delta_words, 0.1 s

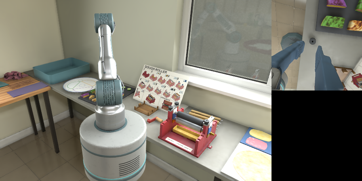R -187 760 1385, 5 100 3, 70 -6 71, 38. Base. Camera 838, 0 43 90, 100 0 0

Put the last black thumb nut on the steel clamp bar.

R left 4 down 27 away 4 ccw 2 B500500500
